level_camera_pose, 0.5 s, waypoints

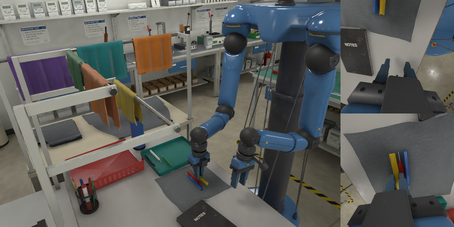R 97 801 930, 0 100 0, -86 0 -50, 13. L 253 753 812, -15 98 -9, 85 18 50, 41. Base. Camera 834, -2 45 89, 100 5 0
R524700483500600500414500450013 L563688453485598491585518550041 B500500500

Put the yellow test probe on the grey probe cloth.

R524702483500600500414500449010
